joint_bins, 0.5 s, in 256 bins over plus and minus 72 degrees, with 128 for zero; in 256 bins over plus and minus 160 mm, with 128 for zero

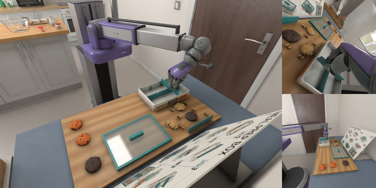R joints -15 93 236 -39 -110 97, 723 60 74, -15 -6 -99, -5 -100 7, 0, tips 14 40 121, 23 54 121, 6 53 122, -8 29 64, -17 31 56. Torso joints 612. Base. Camera 1093 -429 511, -62 47 -63, 60 80 0

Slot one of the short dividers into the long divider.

128 128 128 128 128 128 0 128 128 128 128 128 128 128 128 128 128 128 128 128 128 128 128 128 128 128
